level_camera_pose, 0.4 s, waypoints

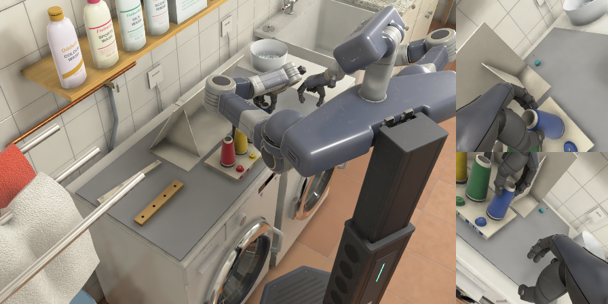R 327 1117 1433, 0 100 0, -89 0 46, 48, tips 15 15 124, 24 78 125, 7 79 126, -9 40 66, -22 39 60. L 143 1097 1372, 0 100 -2, 67 -2 -74, 38, tips 15 -20 124, 24 -72 125, 7 -74 125, -10 -43 56, -22 -42 51. Base. Camera 1229, 0 70 72, 100 0 0
R582779608500600500411500546048t500500500i500500500m500500500r500500500l500500500 L536774593500600498567498426038t500500500i500500500m500500500r500500500l500500500 B500500500

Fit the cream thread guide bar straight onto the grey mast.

R582779608500600500412500547049m500501500r500500499 L536769593500600498567498426048t500506500i500494500m500495500r501503505l500502505
